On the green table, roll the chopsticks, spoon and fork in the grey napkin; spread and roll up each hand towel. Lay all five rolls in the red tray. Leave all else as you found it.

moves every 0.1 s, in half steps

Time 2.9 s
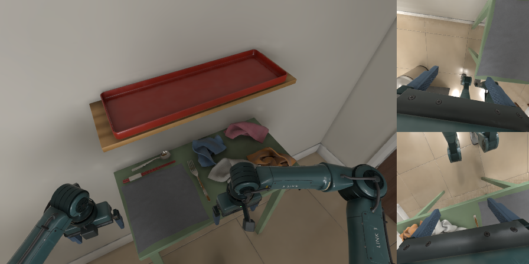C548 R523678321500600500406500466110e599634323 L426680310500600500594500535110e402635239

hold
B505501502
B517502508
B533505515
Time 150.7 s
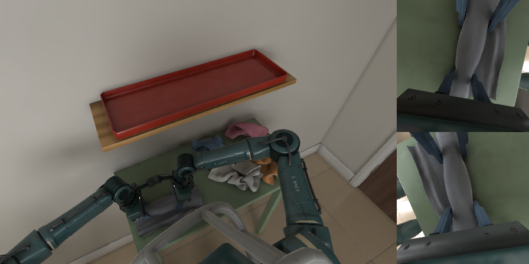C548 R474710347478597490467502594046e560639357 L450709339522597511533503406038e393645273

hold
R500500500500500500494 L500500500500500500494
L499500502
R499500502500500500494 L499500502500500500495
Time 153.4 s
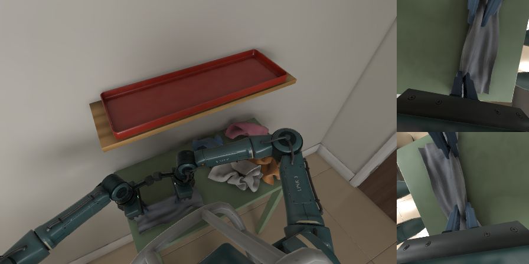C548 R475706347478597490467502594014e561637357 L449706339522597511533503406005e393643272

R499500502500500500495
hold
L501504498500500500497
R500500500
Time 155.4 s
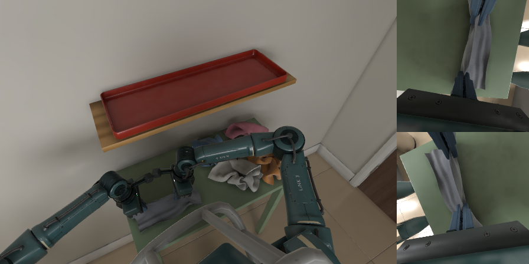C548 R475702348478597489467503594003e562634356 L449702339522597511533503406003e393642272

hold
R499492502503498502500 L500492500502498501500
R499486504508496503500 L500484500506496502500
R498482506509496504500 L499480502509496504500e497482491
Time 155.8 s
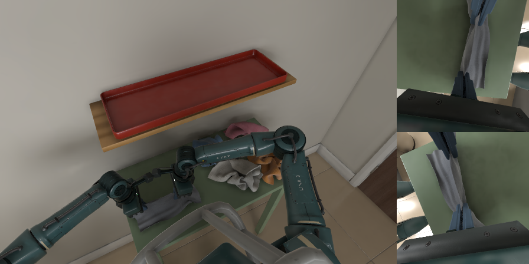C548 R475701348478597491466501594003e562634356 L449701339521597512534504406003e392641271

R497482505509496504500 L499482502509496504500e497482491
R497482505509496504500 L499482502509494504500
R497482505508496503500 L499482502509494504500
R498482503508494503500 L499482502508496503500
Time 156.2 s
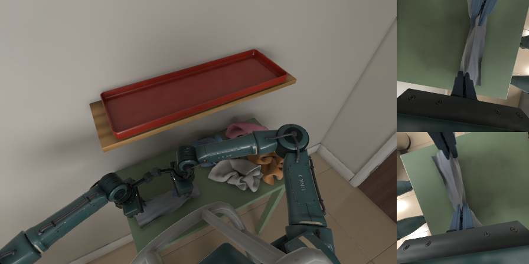C548 R474697349475597497463494593003e563631355 L449697339518596520537512408003e392638269

R498482506509494504500 L499482502508496503500
R498482506509496504500 L499482502509496504500
R498482506509496504500 L500482500509496504500
R499482504509496504500 L499482502509496504500
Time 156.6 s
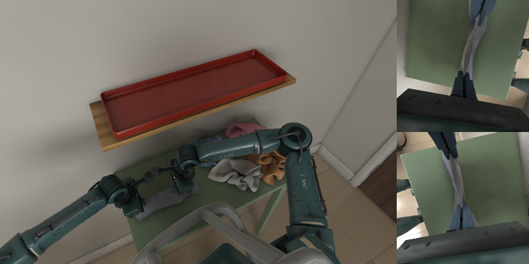C548 R474693350472596502460487591003e564629355 L449693339514595526539519410003e391636268

R499484504508496503500 L499484502508494503500
R498490503 L500490500
hold
hold
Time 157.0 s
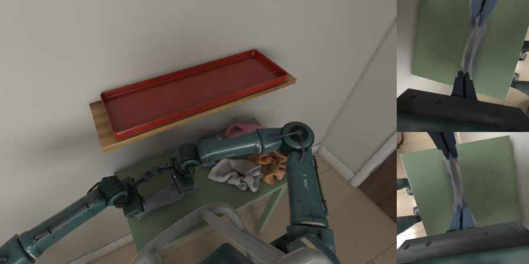C548 R473690351471595505458482589003e565628355 L449691339512594531542523412003e391634267

hold
hold
L500500500502500501500
hold
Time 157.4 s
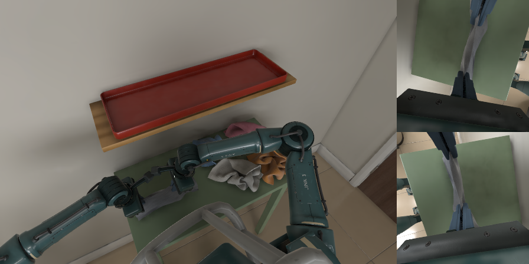C548 R473690351471595505458482589003e565628355 L449691339512594531541524412003e391634267

hold
hold
hold
hold
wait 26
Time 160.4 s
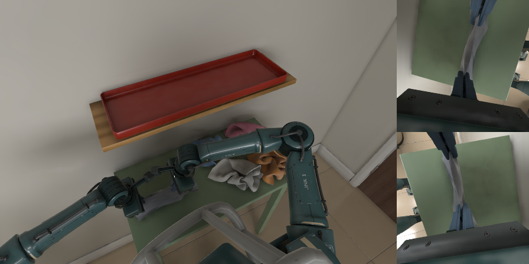C548 R473690351471595505458482589003e565628355 L449691339511594531541524412003e391634267

hold
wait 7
R506508492 L503510492
R510518482 L509520484
R510524478 L510524478
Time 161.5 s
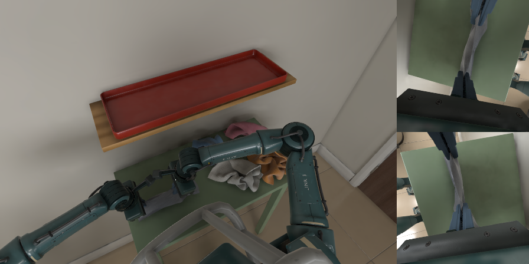C548 R475693349471595505459482589003e565629355 L450693337511594531541524412003e391635267

R510524478 L510522478
R513522475 L513520475e498502496
R515520471 L515520471e496498492
R516518470 L516518470
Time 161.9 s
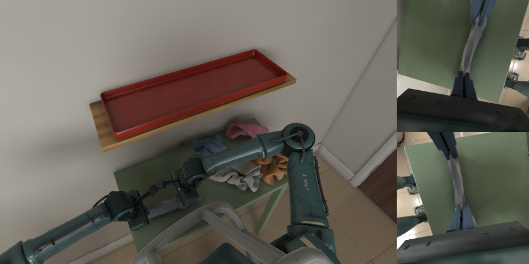C548 R477698343471595506459482589003e566630355 L453698331511594531541524412003e390636265

R515518467 L515518467
R515516467e503496499 L515516467
R515516467e503496499 L518516466
R518514466e503498499 L518514466
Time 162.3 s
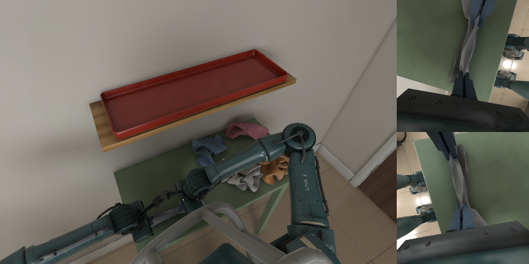C548 R481701336471595506459482589003e567630355 L456702324511594531541524412003e389637264

R516514470498498499500 L516512470497500498500
R507510486489498495500 L506510485489500495500
R498506503480500491500 L498508503480500491500
R494504513476500489500 L494506513475500487500
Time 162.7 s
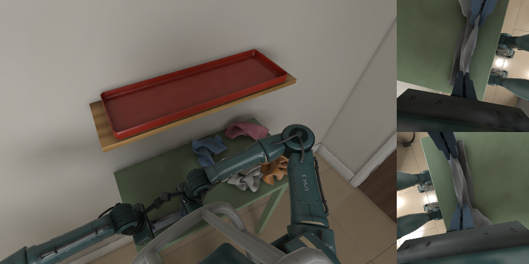C548 R482703334475597496458493590003e567632355 L457703322516596521543513410003e389638265

R494504513475500487500 L494504513475500487500
R493506514473500486500 L493506514475500487500
R493508517473500486500 L491508516473500486500
R493510517471500485500 L491510516471500485500
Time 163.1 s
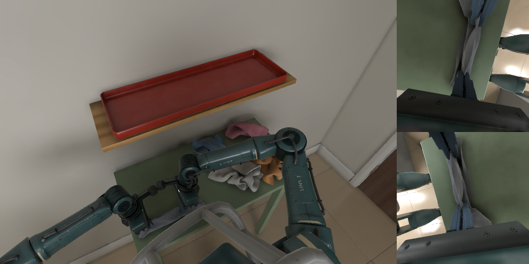C548 R480705337485596476458516589003e564636357 L456705325526597502543490410003e391641268

R493508514473500486500 L493510514473500486500
R495504511484500491500 L496506509484500491500
R499504504495500497500 L498502503
R500504500
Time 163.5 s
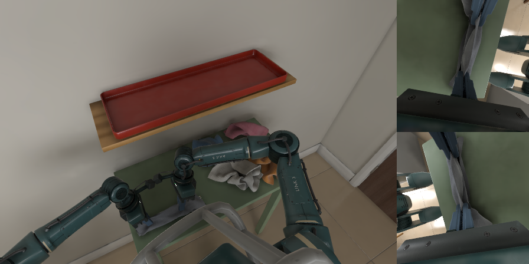C548 R480705338490593466459527587003e560640357 L455705327531595492542479411003e392644272

hold
hold
R500496500503500502500 L500496500502500501500
R501490498505500503500 L500488500505500503500
R501484498508500503500 L501482498507500505500
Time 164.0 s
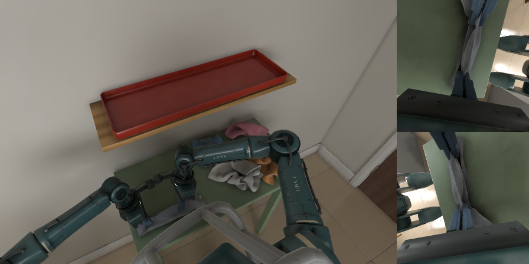C548 R480704338489594467459525587003e561639357 L455704327530595494542481411003e392643271

R502480497508500503500 L502480497507500505500e499480494
R503476495509500504500 L502476497508500503500e498476492
R505472496511500505500 L505470496511500505500
R505468496513500506500e515468493 L506466495513500506500
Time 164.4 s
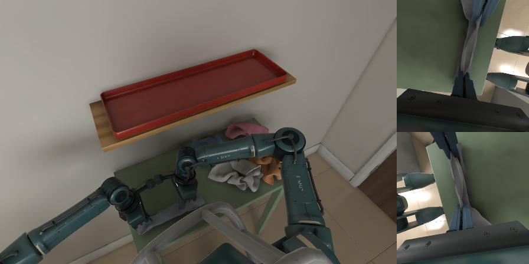C548 R480700338487595473458519589003e563636356 L455700326527596499542487410003e391639269

R506466495513500506500 L506464495513500506500
R506462495513500506500 L505462496511500505500
R508458496511500505500 L507460497511500505500
R509452497509500504500 L509454497509500504500
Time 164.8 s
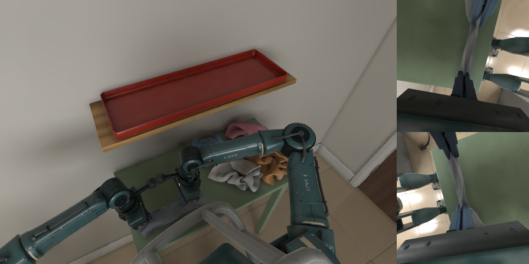C548 R482691337481597483457507590003e567629355 L457691325522597509543498410003e391634267

R513448499508500503500 L513446499509500504500
R513442502508500503500 L513442502508500503500
R513440502508500503500 L515440503507500505500
R513438502507500505500 L515438503507500505500e513462502
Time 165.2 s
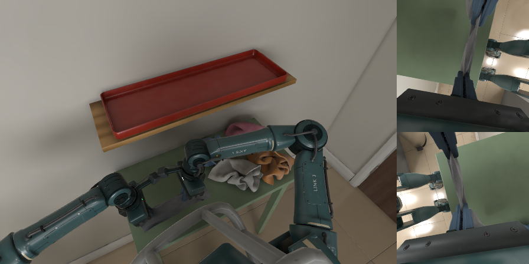C548 R484679337479597489457501591003e571624352 L459679325520597515543505410003e393628267

R514444500505500503500 L513442502506500502500e513464499
R510464500 L509464501504500501500
hold
R499500502
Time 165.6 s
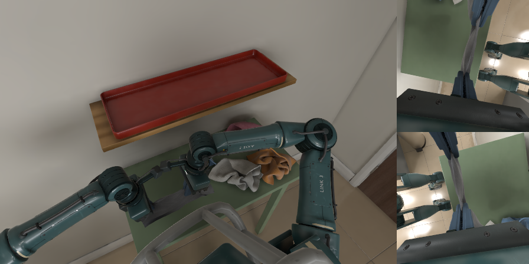C548 R486671337477597491458498591003e574621351 L461671325518597518543508410003e394623266

hold
R500500500502500501500
R500498500 L500498500
R500492500e499486497 L500492500e500492500
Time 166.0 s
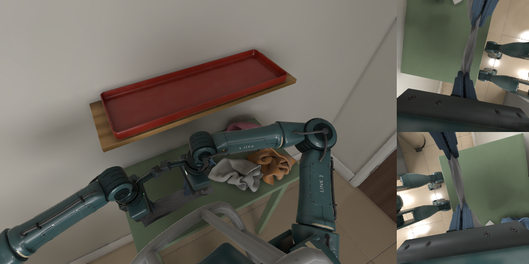C548 R486671337477597492458497591003e574621351 L461671325518597518543508410003e394623266

R500482500e499476497 L500480500e500480500
R500472500e498468499 L500472500e500470500
R500464500e500462500 L500464500e500464500
R500456500e498458499 L500456500e500458500
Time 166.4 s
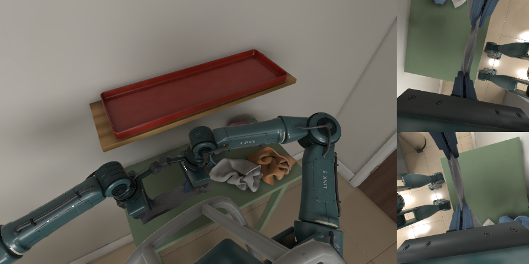C548 R486665337477597492458498591003e574614350 L461665325518597518542508410003e394617266

R500448500e498456499 L500448500e501454498
R500448500e498456499 L500450500e500456500
R500452500e498456499 L500454500e500456500
R500458500e498458499 L500458500e500458500
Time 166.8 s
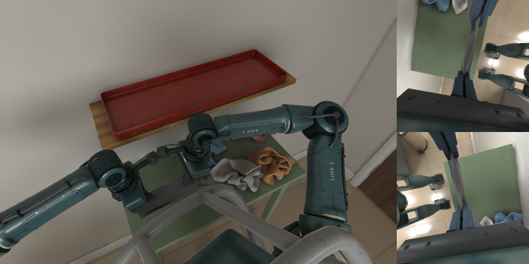C548 R486654337477597492458497591003e574604350 L462654325518597518542508410003e394608266

R500462500e500460500 L500462500e500460500
R500460500e500460500 L500460500e500460500
R501460498e500460500 L500460500e500460500
R500458500e500458500 L500458500e500460500
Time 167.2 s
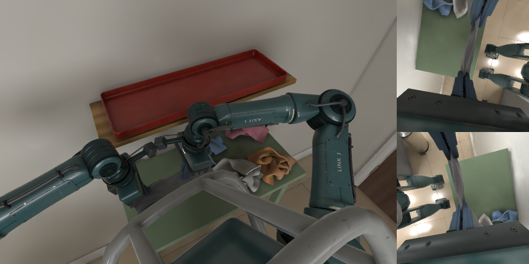C548 R486645337477597492458498591003e574596350 L462646325518597518542508410003e395599266

R500460500e500458500 L500460500e500460500
R500458500e500458500 L500458500e500458500
R500460500e500458500 L500460500e500458500
R500458500e500458500 L500458500e500458500
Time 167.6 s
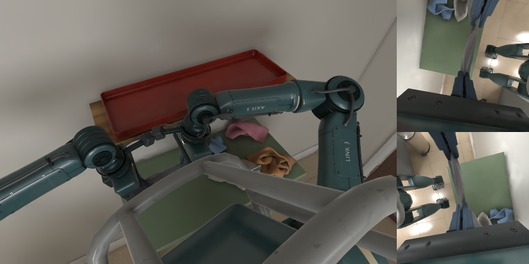C548 R486637337477597492458497591003e574587350 L462637325518597518543508410003e395590266

R500456500e500458500 L500458500e500458500
R500458500e500458500 L500460500e500458500
R500460500e500458500 L498460499e500458500
R500458500e500458500 L498456499e500458500
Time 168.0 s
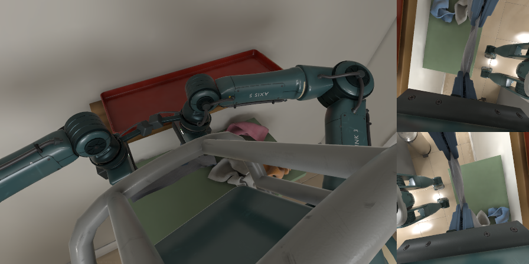C548 R486627337477597492458498591003e574577350 L462628325518597518543508410003e394581266

R500458500e500458500 L500456500e500458500
R500458500e500458500 L500458500e500458500
R500456500e500458500 L500458500e500458500
R500456500e500458500 L500458500e500458500
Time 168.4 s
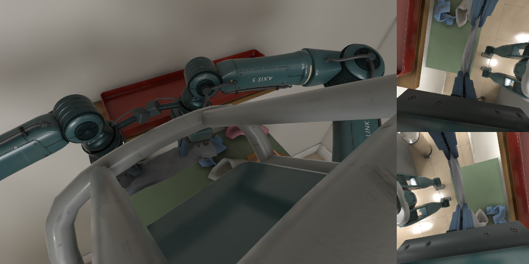C548 R486618337477597492458497591003e574568350 L461618325518597518542508410003e394572266

R501460498e500458500 L500460500e500458500
R501462498e500458500 L500462500e500458500
R502468501e499460502 L500468500e499462502
R502476501e499470502 L500476500e499470502
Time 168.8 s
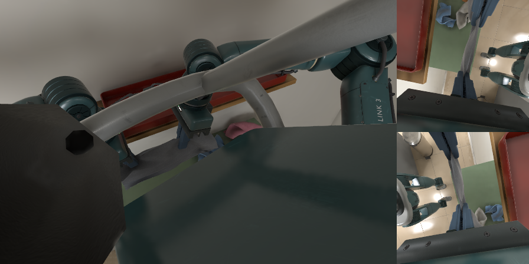C548 R486610337477597492458498591003e574559350 L462610325518597518542508410003e394563266

R500488500e497484501 L500486500
hold
hold
R500496500
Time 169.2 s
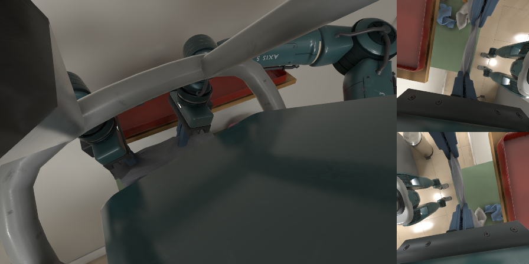C548 R486609337477597492458498591003e574558350 L461609325518597518543508410003e394561267

hold
hold
R503476509 L503478509
R506456519503500499500 L506456519502500501500
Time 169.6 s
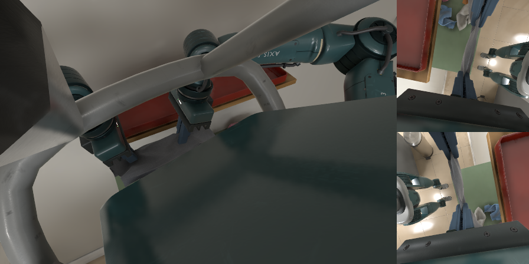C548 R487605338477597492458497590003e575557350 L462606327518597518543508410003e395560267

R509448526 L507448524
R510452528502500501500 L507450529503500502500
R506456538503500502500 L503456538
R500460546506500502500 L500462546504500501500
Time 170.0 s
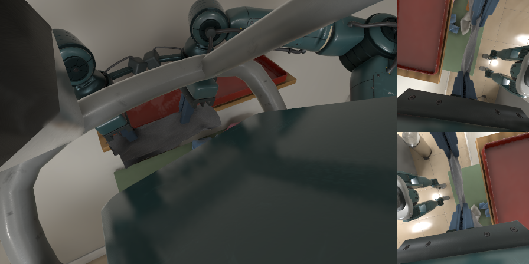C548 R488595345476597494458495590003e576555349 L463596334517597519542510410003e399556271

R497466554506500502500 L497466554506500502500e526484523
R495472557 L494472559505500503500e529484525
R491482562503500502500 L491482562505500503500e528492526
R489490565506500502500 L486490566506498502500e527500531
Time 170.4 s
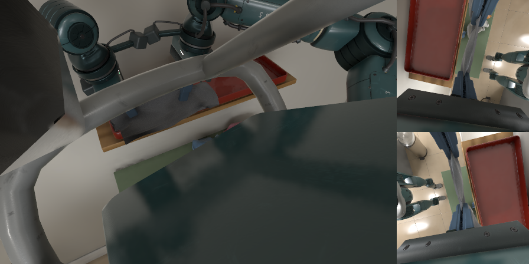C548 R487590356475597496457492590003e574555349 L462591345516596522542514410003e405554277

R485496567506500502500 L483496568506498502500e526504530
R483496568506500502500 L481498567505500503500e527506531
R483498568 L481500567505500503500e529506532
R484500569505500503500 L481500567506500502500e531508533
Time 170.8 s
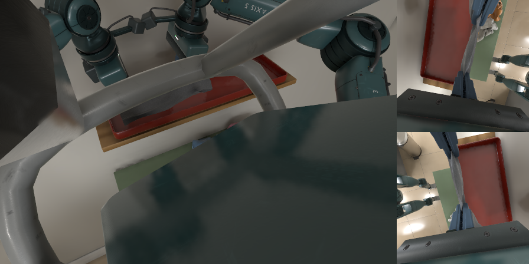C548 R483590371474597499457489590003e569556350 L459590359514596525542517411003e411555283

R483502568505500503500 L481502567506500502500e533510533
R482502565506500502500 L482502565505500503500e537510530
R481506562506502502500 L480506561505500503500e537510530
R482510558506502502500 L479510559505498503500
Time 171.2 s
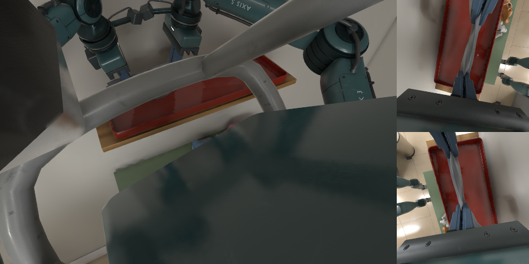C548 R479591386472596503458485589003e561557352 L454591375513595528541521411003e419557291

R484514552506500502500 L481514552506498502500
R487518544 L485518543506500502500
R489522534503500502500 L487524533
R493526522 L491526520
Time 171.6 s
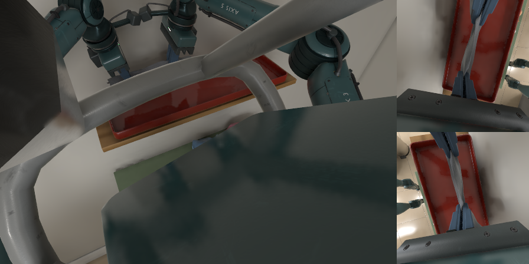C548 R476595394471596505458482589003e555560353 L452595383512594531541523412003e425561295

R497528512 L495530511
R498528506 L495528507
R498516503 L496518502
hold
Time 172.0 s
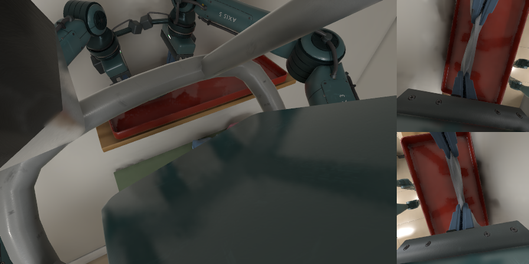C548 R475600396470595506458482589003e555563354 L451601385512594531541524412003e425564297

hold
R503500499
hold
hold
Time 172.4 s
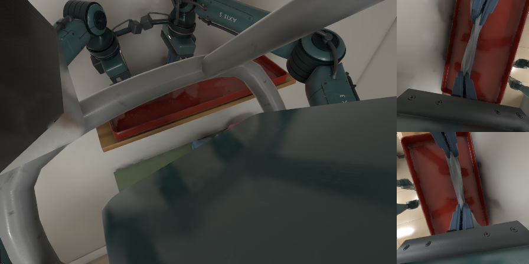C548 R475601396470595506458482589003e555563354 L451601385512594531541524412003e425564296

hold
hold
R503508495 L502508494
R508516488498500499500 L505518489
R509522484 L509524484497500501500
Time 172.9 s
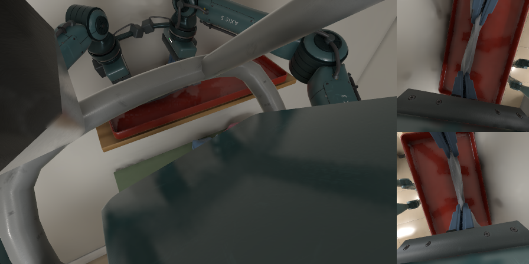C548 R476603395471595505458482589003e556564354 L452603383512594531541524412003e423565296

R508522481497500498500 L508522481496500499500
R512522479497500498500 L510524478497500498500e481498489
R513520475497500498500 L511524474497500498500e479498488
R515520471497500498500e524498500 L513522470497500498500
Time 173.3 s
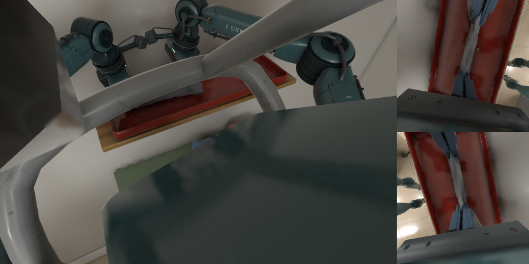C548 R479608390472596503458485590003e561565354 L454608378513595528542521411003e419565294

R517520468497500498500 L514520469494500498500
R515518467496500499500 L514520469
R516520470494500498500 L516520470497500498500
R514518473495500497500 L514516473495500497500
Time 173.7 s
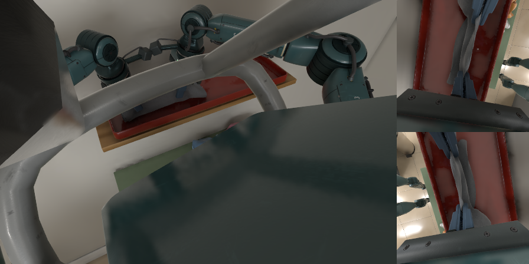C548 R482612383473596500458489590003e566566354 L457612372515596526542517411003e415566291

R511514476495500497500 L511514476495500497500
R509512484495500497500 L507514483494500498500
R506512492492500497500 L504514491492500497500
hold
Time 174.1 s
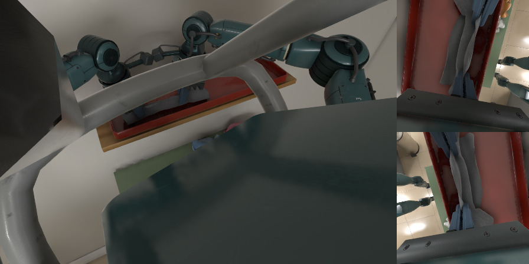C548 R484614380475597496458493590003e568567355 L459614369516596522542513410003e414567291

R500504500
L500510500
hold
hold
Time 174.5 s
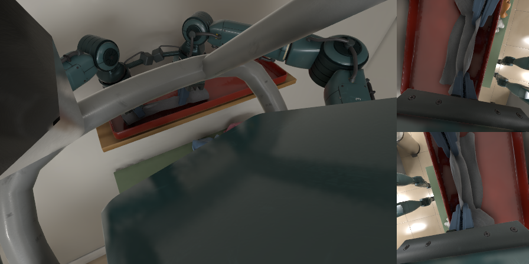C548 R484615380475597495458494590003e568567355 L459614369517596522543513410003e414567291

hold
hold
hold
hold
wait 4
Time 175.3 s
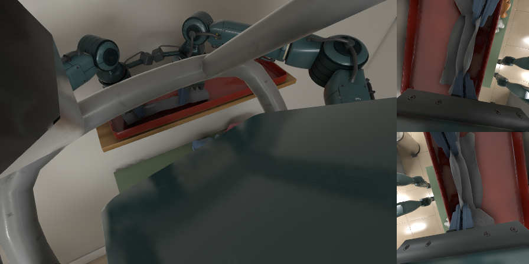C548 R484615380475597495458494590003e568567355 L459614369517596522543513410003e414567291

hold
hold
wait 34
R495500511495500497500 L493506510492500497500
R491500520490500493500 L490504518489500495500
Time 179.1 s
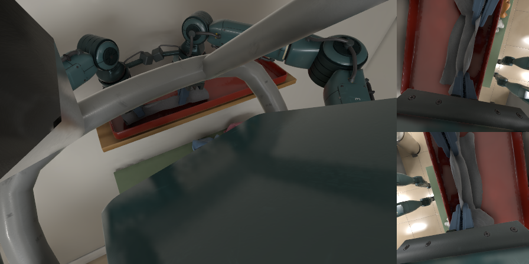C548 R483614381476597494458495591003e566567355 L458614369517596520543511410003e414568292

R491502520489500495500 L491504520489500495500
R491502516492498497500 L490506518492500497500
R493502514495498497500 L491508516494500498500
R493504514495500497500 L491508516494500498500
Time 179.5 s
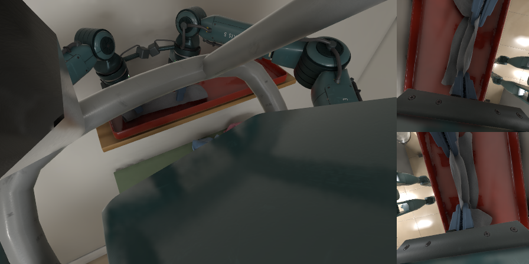C548 R482614384479597488457502590003e559568355 L457613373521597514543504410003e419569295

R493506514495502497500 L491510516494500498500
R494506515495500497500 L493512514494500498500
R494506515495500497500 L493514514494500498500
R494506515 L491514516496500499500
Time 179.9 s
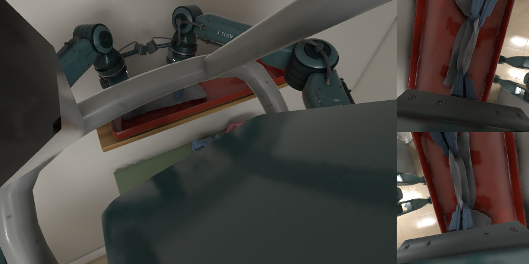C548 R480615387481597484458507590003e554569355 L456613375523597510543499410003e424571298

R497508512498500499500 L492514512
hold
hold
hold
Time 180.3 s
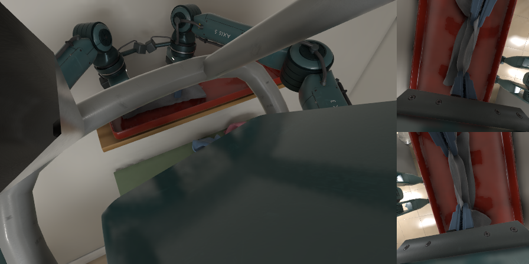C548 R480615388481597483457508590003e552569355 L455613376523597509543498410003e425571299

R496504509504500501500 L492508512503500502500
R491502516511500505500 L488504518510500507500
R485502521514500507500 L483504522514500507500
R481502524516500509500 L480502522516500509500
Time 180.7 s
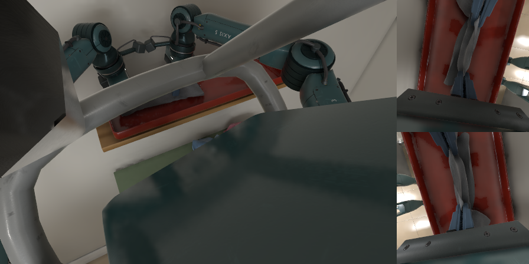C548 R478615390479597489457501590003e553569355 L454613379520597515543505410003e424571298

R480502525517500507500 L477502526518500510500
R480502525517500507500 L479504524516500509500
R483500522514500507500 L481504521514500507500e490492493
R488500518513500506500 L484504520513500506500
